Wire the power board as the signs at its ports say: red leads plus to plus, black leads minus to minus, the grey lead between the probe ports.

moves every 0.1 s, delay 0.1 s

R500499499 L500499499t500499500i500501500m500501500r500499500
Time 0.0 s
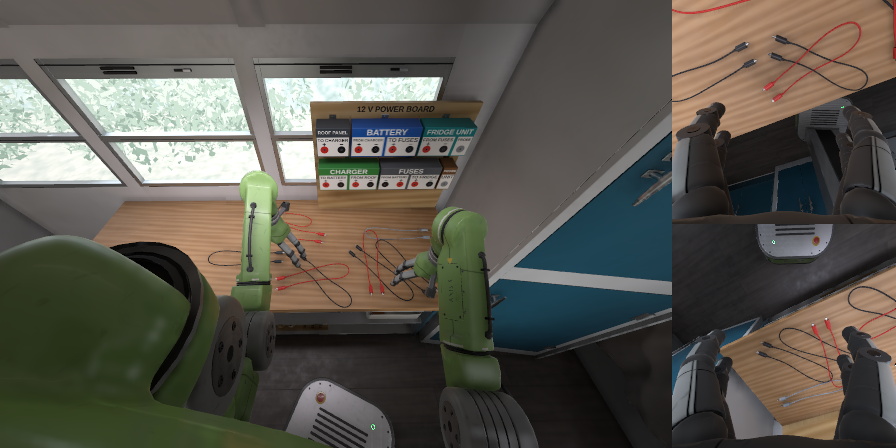C549 R559650321500600500408500540126t518426647i518573647m482573647r482427647e552610248 L456649351500600500591500460126t518573647i518427647m482427647r482573647e459612278

Rt500506500i500494500m500494500r500506500 Lt500494500i500506500m500506500r500494500
Rt500512500i500489500m500489500r500511500 Lt500488500i500512500m500512500r500488500
Rt500511500i500489500m500489500r500511500 L500498499t500489500i500511500m500511500r500489500
Rt500509499i500490499m500490499r500510499 Lt500491500i500511500m500511500r500489500
Rt500506500i500489500m500489500r500511500 Lt500494500i500511500m500511500r500489500
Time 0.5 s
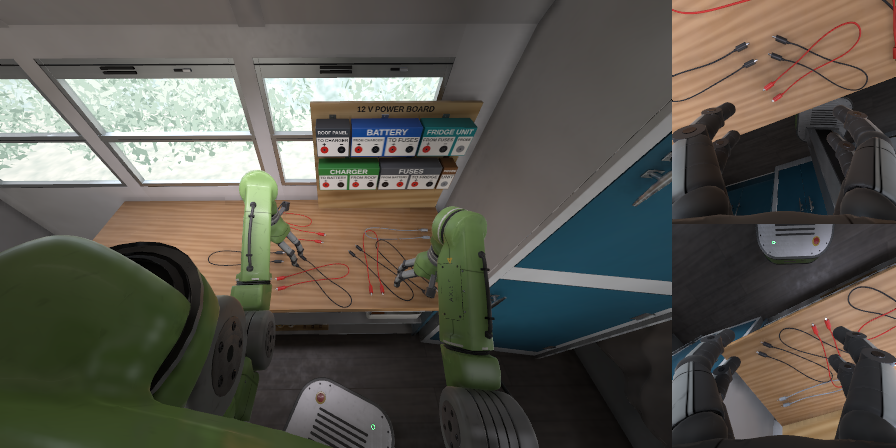C549 R559649321500600500408500540105t518439647i518560647m482560647r482440647e552610248 L456649351500600500591500460104t518560647i518440647m482440647r482560647e459612278

Rt500505500i500489500m500489500r500511500 Lt500495500i500511500m500511500r500489500
Rt500505500i500488500m500488500r500512500 Lt500495500i500511500m500511500r500489500
R500499499t500507500i500489500m500489500r500511500 Lt500493500i500511500m500511500r500489500
Rt500508500i500489500m500489500r500511500 Lt500492500i500511500m500511500r500489500
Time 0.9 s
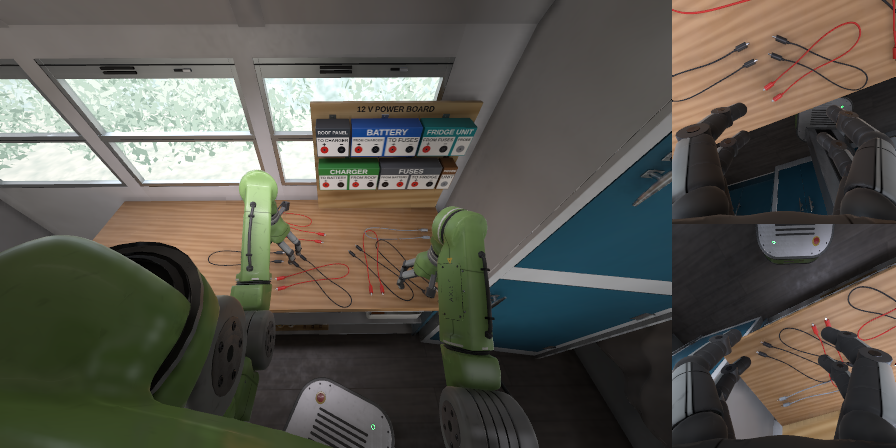C549 R559649321500600500408500540083t518447647i518546647m482546647r482454647e552610248 L456649351500600500591500460083t518553647i518454647m482454647r482546647e459612278

R500498498t500508500i500488500m500488500r500512500 L501499498t500492500i500511500m500511500r500489500
Rt500509500i500488500m500488500r500512500 Lt500491500i500512500m500512500r500488500
Rt500509500i500488500m500488500r500512500 L500499498t500491500i500512500m500512500r500488500
Rt500509500i500488500m500488500r500512500 Lt500492500i500512500m500512500r500488500
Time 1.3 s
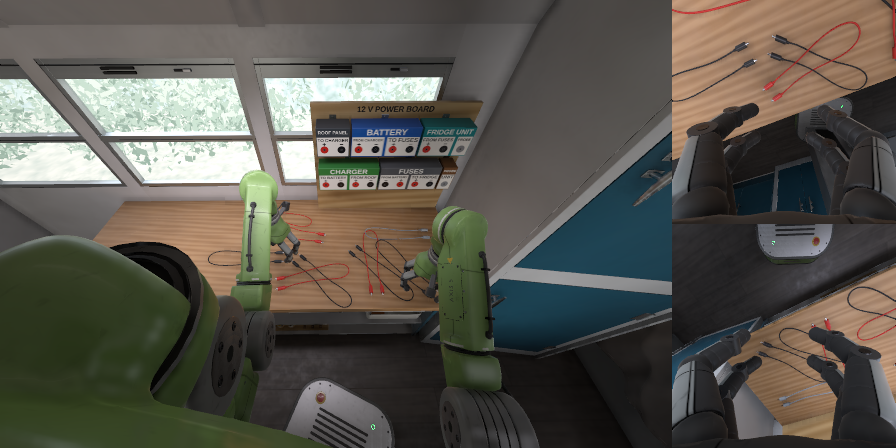C549 R559649320500600500408500540058t518458647i518532647m482532647r482468647e552610247 L456649350500600500591500460058t518542647i518467647m482467647r482533647e459612278

Rt500511500i500489500m500489500r500511500 Lt500489500i500512500m500512500r500488500
Rt500512500i500494500m500494500r500506500 Lt500488500i500506500m500506500r500494500
Rt500512500i500496500m500496500r500504500 Lt500487500i500504500m500504500r500496500 B502497503
Rt500501499i500497499m500497499r500503499 Lt500498499i500504499m500504499r500496499 B509491511
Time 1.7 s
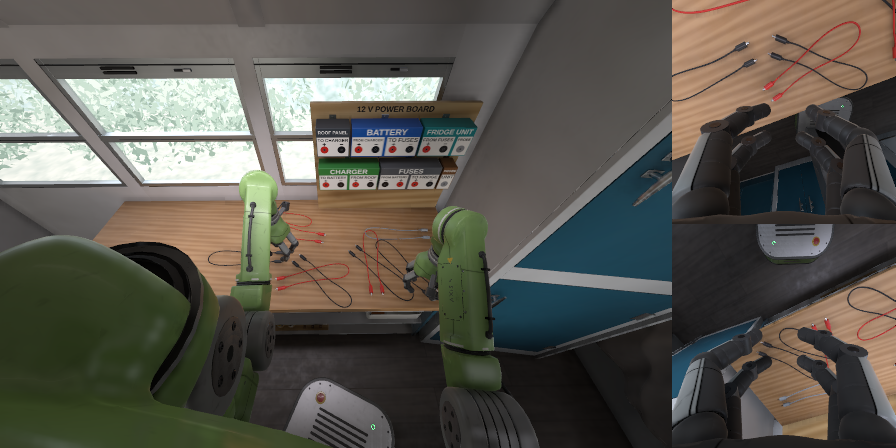C549 R559649320500600500408500540032t518474647i518522647m482522647r482478647e553610247 L457649350500600500591500460032t518526647i518478647m482478647r482522647e459612278

Rt500512496i500480493m500480493r500520493 Lt500489496i500520493m500520493r500480493 B518482523
Rt500504500i500499500m500499500r500501500 Lt500496500i500501500m500501500r500499500 B527473534
R506502501 Lt500493499i500507498m500507498r500493498 B535465544
Rt500501501i500501501m500501501r500499501 Lt500500502i500491503m500491503r500509503 B541459551
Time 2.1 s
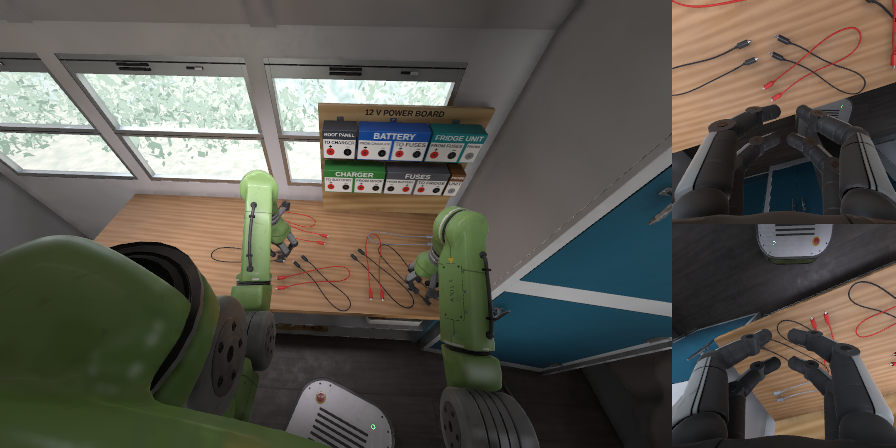C549 R560649320500600500408500540024t518478646i518518646m482518646r482482646e551610246 L457649351500600500591500460017t518520646i518487645m482487645r482513645e459612278

Rt500501501i500504501m500504501r500496501 B545455556
B548453559
Lt500501500 B548454560
B546456558
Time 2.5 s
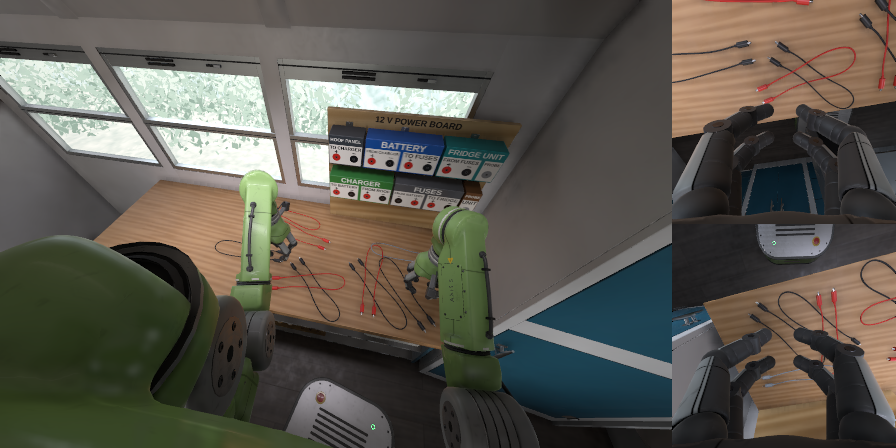C549 R559649321500600500408500540025t518479647i518520646m482520646r482480646e552610248 L456649351500600500591500460025t518521647i518480647m482480647r482520647e458612278

Li500499500m500499500r500501500 B542459553
B537464546
B529471537
B521478527
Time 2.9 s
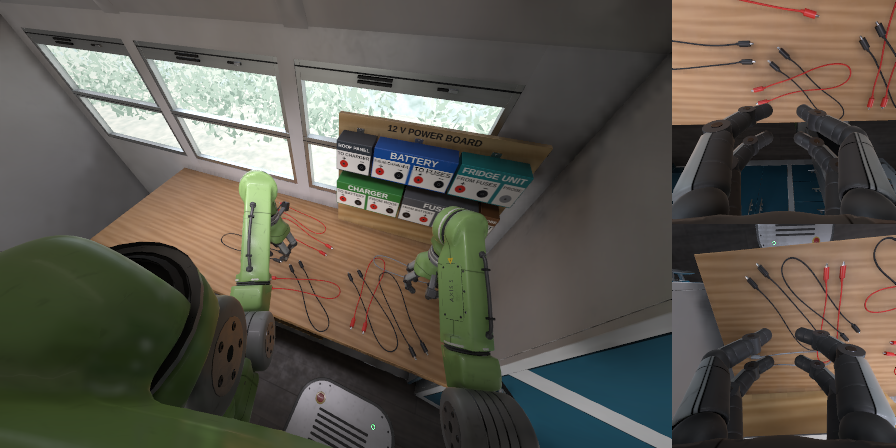C550 R558649320500600500408500540025t518479647i518520647m482520647r482480647e551610247 L456649350500600500591500460026t518521647i518479647m482479647r482521647e457612277

B511487516
hold
hold
hold
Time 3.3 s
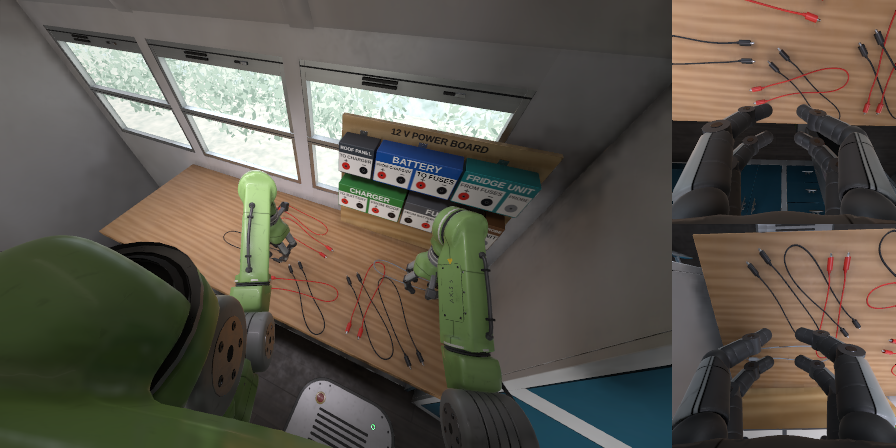C549 R558649320500600500408500540025t518479647i518520647m482520647r482480647e551610247 L456649350500600500592500460026t518521647i518479647m482479647r482521647e458612277

hold
hold
hold
L502499499
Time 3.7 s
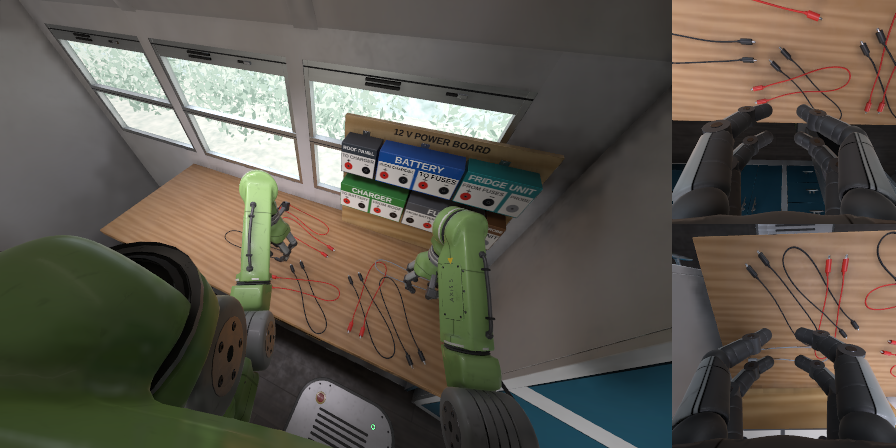C549 R559649320500600499408500540025t518479647i518520647m482520647r482480647e552610247 L456649350500600500591500460026t518521647i518479647m482479647r482521647e459612278

hold
hold
hold
R505504502 L491500499
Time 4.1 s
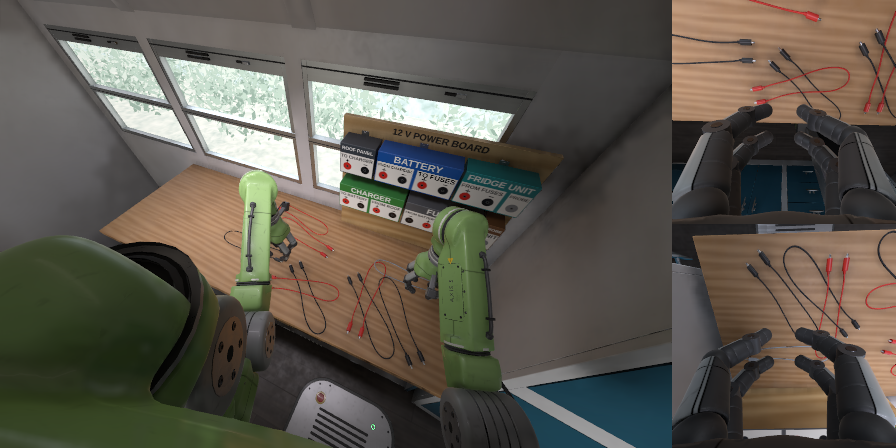C549 R559649320500600500408500540025t518479647i518520647m482520647r482480647e552610247 L456649350500600500591500460026t518521647i518479647m482479647r482521647e459612278

R512510505500501500500 L483500500500501500500
R520516509500507500500e503504504 L474500500500507500500e495507506
R523520511501515501500e504499504 L470500500500515500500e494509507
R523520510501524501500e504497503 L470501500500523500500e494506506
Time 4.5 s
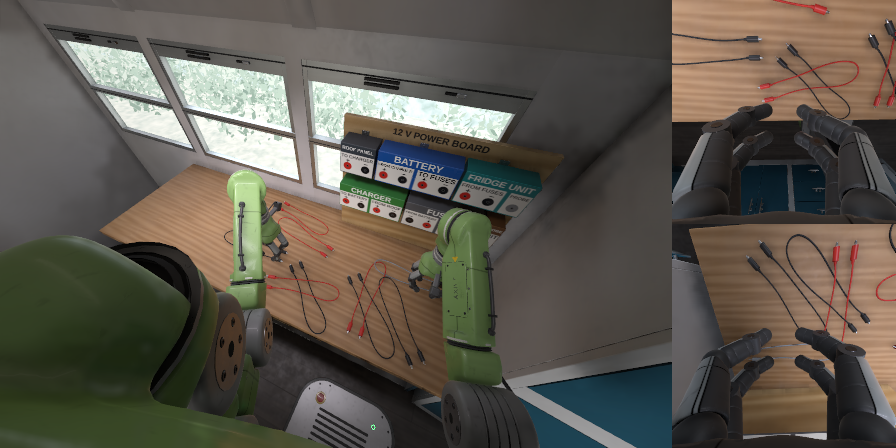C549 R567656324499600500415499553025t518479647i518521647m482521647r482480647e554610250 L445649350500600500585500447026t518521647i518479647m482479647r482521647e457613279

R521517509501531501500e504497503 L474500500500529500500e494502505
R518516508501534502500e505498503 L478500499500532501500e495501505
R517515507501535502500e504499504 L480500499501532501500e495501504
R516514506500535502500 L481500499500532501500e495501504
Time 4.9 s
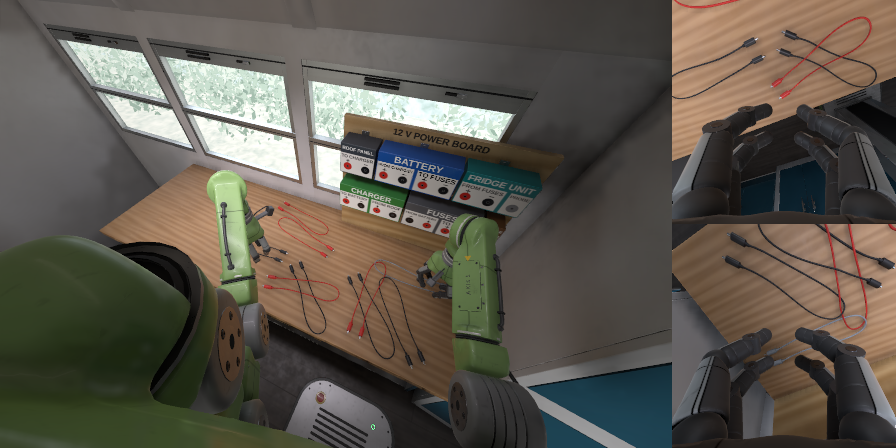C549 R575663328497600501450497586025t518479647i518521647m482521647r482479647e557610253 L436650351500600500553500415026t518521647i518479647m482479647r482521647e455615281

R515514506500535502500e504505505 L482500499500532500500e495501505
R515514507500535502500e503501503 L482499500500532500500e494501505
R515514506500535502500e504497503 L481499500501532500500e494501506
R515516506499535503500e504498503 L480500499500532500500e494501506
